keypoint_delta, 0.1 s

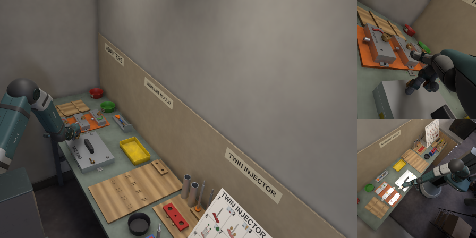R -439 1014 1201, -1 95 31, 21 -30 93, 0, tips 55 86 90, 21 39 121, 6 44 75. Base. Camera 1069, 7 57 82, 99 -12 0

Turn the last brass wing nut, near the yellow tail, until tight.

R500500500500500500500500500t476461490i492506502m500500501 B500500500
